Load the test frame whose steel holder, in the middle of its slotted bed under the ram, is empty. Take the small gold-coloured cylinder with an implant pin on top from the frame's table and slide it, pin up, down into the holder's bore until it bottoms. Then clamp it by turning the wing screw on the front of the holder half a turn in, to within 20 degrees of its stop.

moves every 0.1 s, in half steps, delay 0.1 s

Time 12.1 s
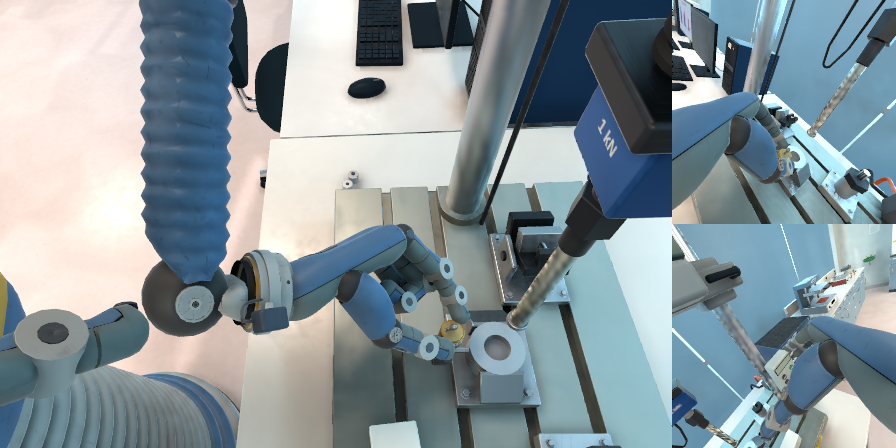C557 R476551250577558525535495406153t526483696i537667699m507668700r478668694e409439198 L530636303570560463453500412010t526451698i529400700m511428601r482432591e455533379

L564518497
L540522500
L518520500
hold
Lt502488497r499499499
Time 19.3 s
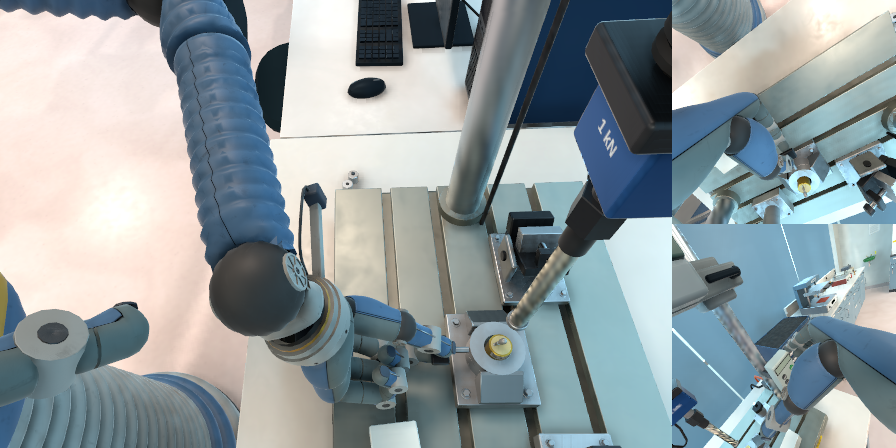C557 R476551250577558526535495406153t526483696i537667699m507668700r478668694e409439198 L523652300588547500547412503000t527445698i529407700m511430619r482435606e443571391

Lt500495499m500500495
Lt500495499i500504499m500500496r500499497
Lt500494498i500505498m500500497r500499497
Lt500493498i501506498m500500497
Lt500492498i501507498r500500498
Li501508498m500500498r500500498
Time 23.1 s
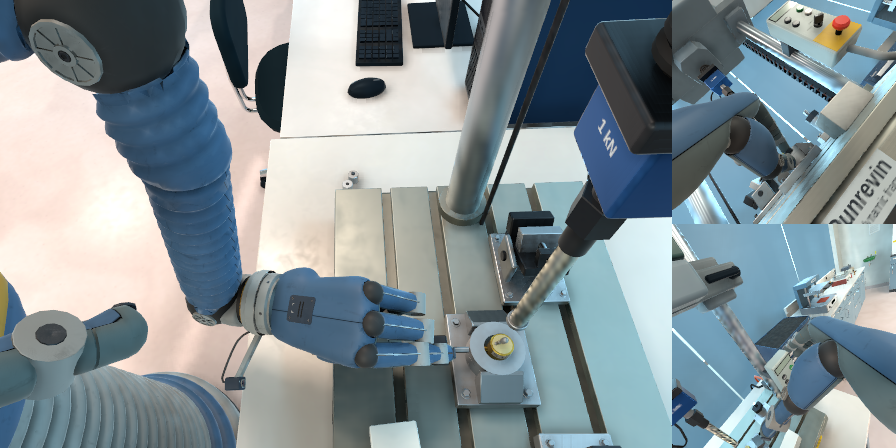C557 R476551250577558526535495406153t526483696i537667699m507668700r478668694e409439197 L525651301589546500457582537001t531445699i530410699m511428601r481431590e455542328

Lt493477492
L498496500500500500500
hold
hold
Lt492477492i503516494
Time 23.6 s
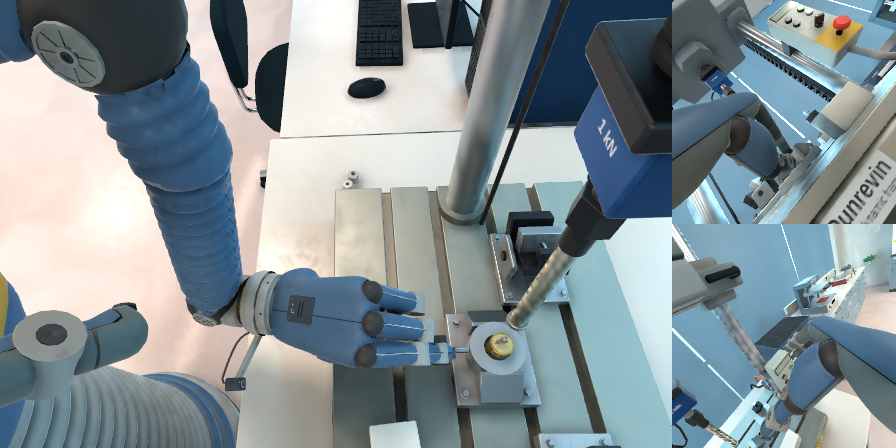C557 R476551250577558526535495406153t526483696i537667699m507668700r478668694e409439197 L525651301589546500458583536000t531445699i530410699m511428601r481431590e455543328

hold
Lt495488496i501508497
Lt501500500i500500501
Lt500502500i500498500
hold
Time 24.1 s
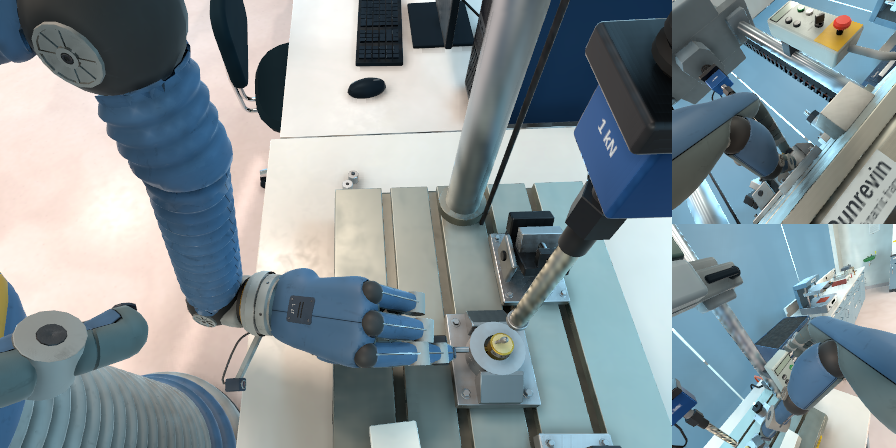C557 R476551250577558526535495406153t526483696i537667699m507668700r478668694e409439197 L525651301589546500458583536002t532447699i530409699m511428601r481431590e455543328

hold
hold
L488496501t498505499i499493500m500500503r500502504e501502508
L476494501502502502500t495505499i498490501m500505507r500503509e505502526
L454488501t494507499i498488501m500502511r500504510e508496535
L436482503t497507500i499490501m500500506r500501509e507492527
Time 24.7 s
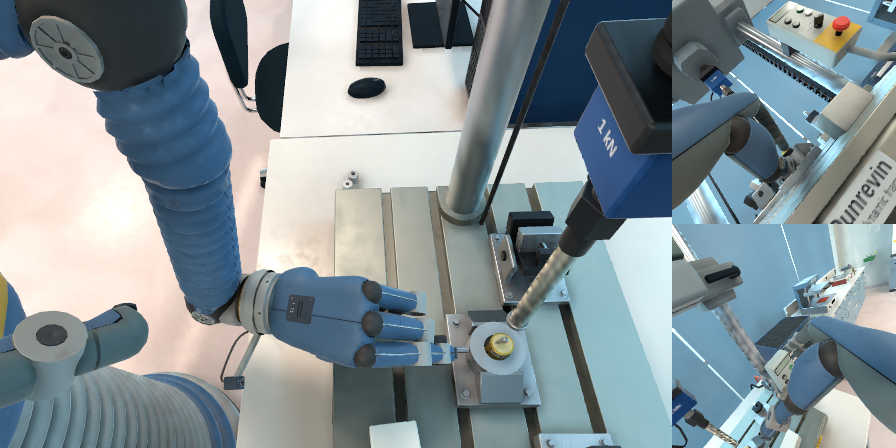C557 R476551250577558526535495406153t526483696i537667699m507668700r478668694e409439198 L524651301589546500457582537010t530452698i529402699m511430605r482433595e456542329

Re506506495 L418464501t499505500i499494500m500500504r500501507
L410440502m499500504
L416430501
L432438501m499500504r500500501
L450456501m500500504r500500501e509478543
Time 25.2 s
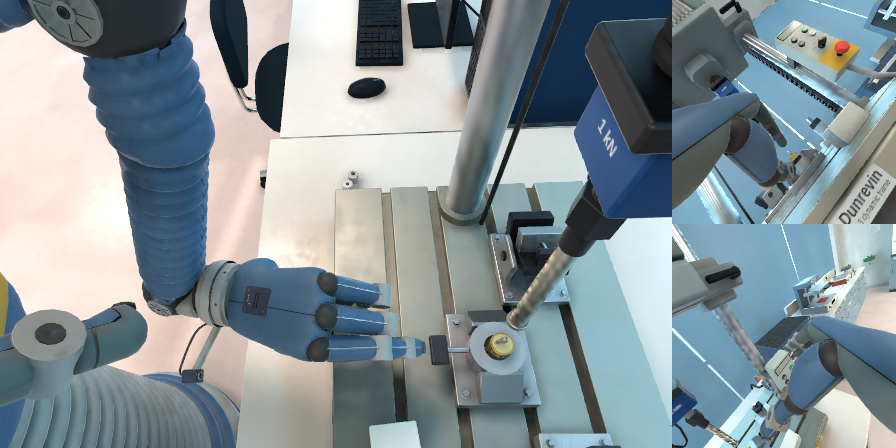C557 R476551250577558526535495406153t526483696i537667699m507668700r478668694e409439197 L510644301588547499457582538020t527458698i528392700m511431614r482435605e457537332

Re508506495 L464464500e513500603
L470464501m500499503e512512629
Re508502499 L472460503e509510624
L466456504e502510614
L464456502m500499501e500508607
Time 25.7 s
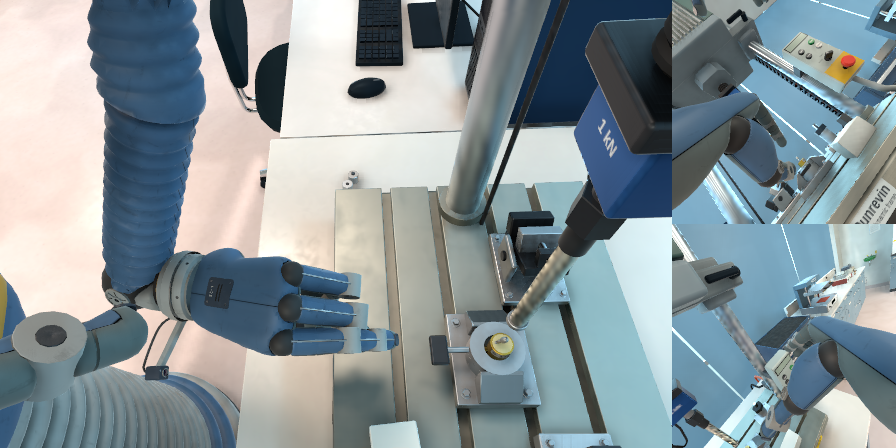C557 R477551250577558526535495406153t526483696i537667699m507668700r478668694e409439197 L502636301588547501456581538021t526459698i528392700m511431619r482435606e458535346

L470462499e497508585
hold
L492488499
hold
hold
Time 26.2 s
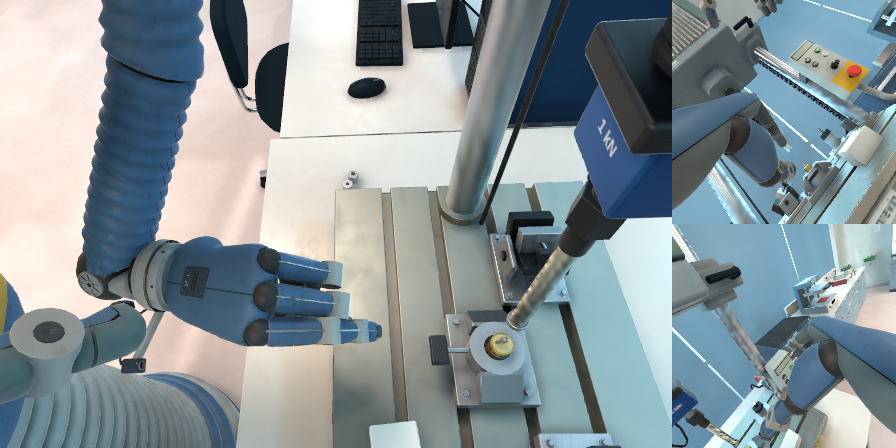C557 R476551251577558526535495406153t526483696i537667699m507668700r478668694e409439197 L497630301588547500456581538021t526459698i528392700m511430620r482435606e458535359

hold
hold
hold
L496496500
hold
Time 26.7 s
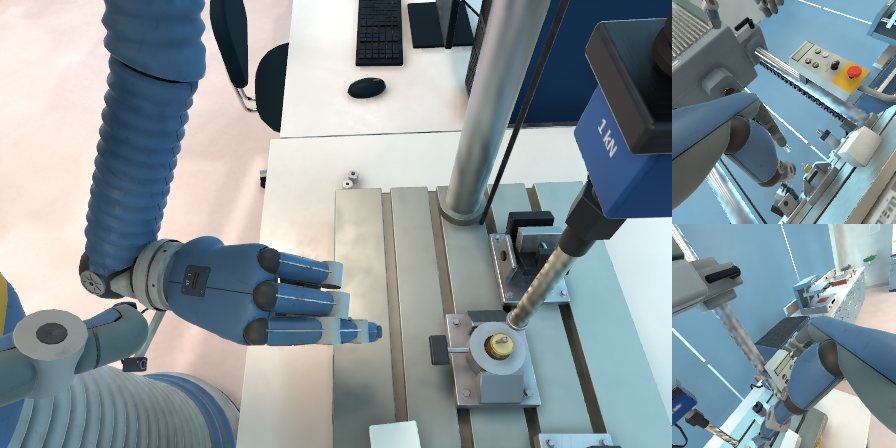C557 R476551250577558526535495406153t526483696i537667699m507668700r478668694e409439198 L497631301588547499457582538021t526459698i528392700m511430620r482435606e458536360

L496496500
hold
hold
hold
hold
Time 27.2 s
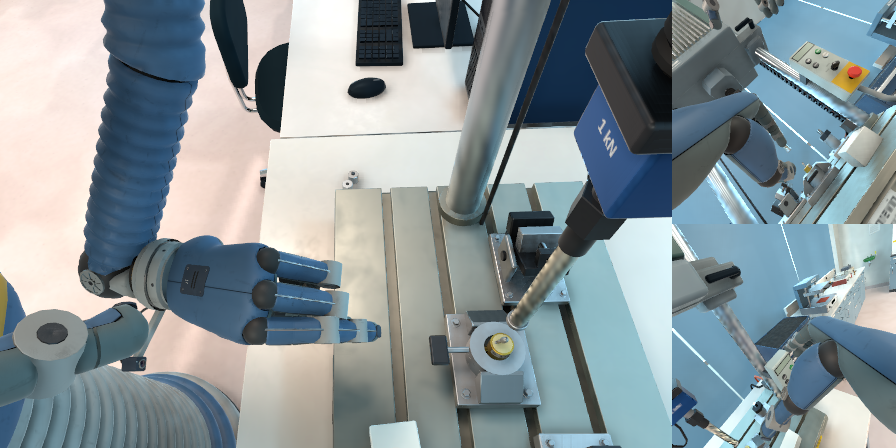C557 R476551250577558526535495406153t526483696i537667699m507668700r478668694e409439198 L497630301588547499457582538021t526459698i528392700m511430620r482435606e458536360

hold
hold
hold
hold
hold
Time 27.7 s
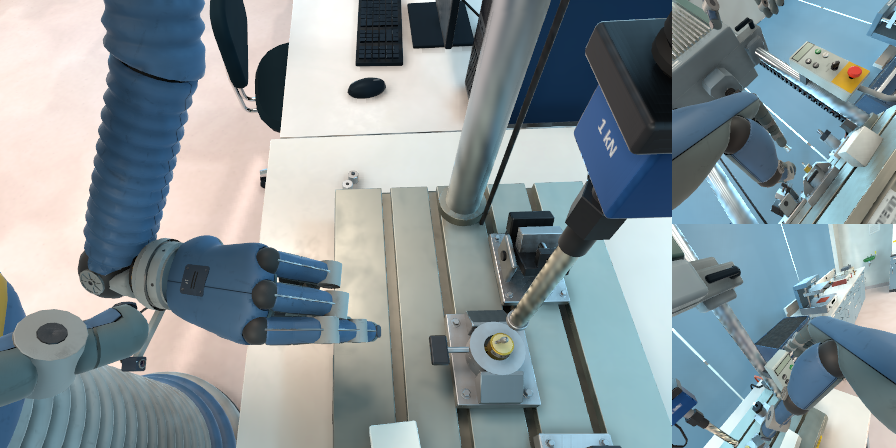C557 R476551250577558526535495406153t526483696i537667699m507668700r478668694e409439198 L497630301588547499457582538021t526459698i528392700m511430620r482435606e458536360

done
